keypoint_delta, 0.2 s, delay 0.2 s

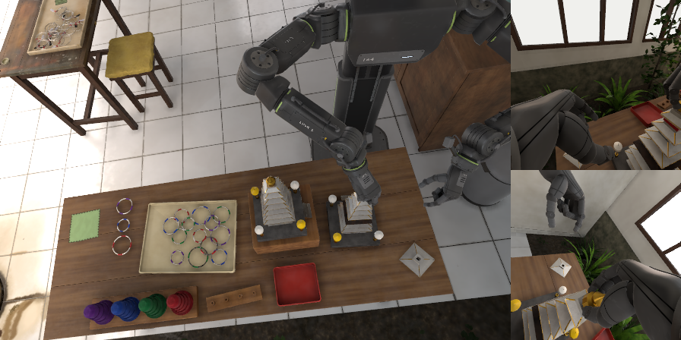R 188 946 339, -2 100 2, 60 2 -80, 18, tips 13 25 104, 19 54 105, 4 55 105, -9 35 47, -18 35 43. L 352 957 331, -64 77 -2, -3 0 100, 29, tips 12 -11 105, 12 -67 106, 6 -37 62, -8 -34 55, -18 -33 50. Base. Camera 2073, -12 90 41, 99 14 0

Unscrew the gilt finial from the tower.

R498500499503501466503499530t500511497i499494499m501494498r500500500l500500500 L500500500500500496500500505t500500500i500500500m500500499r500500500l500500499 B500500500
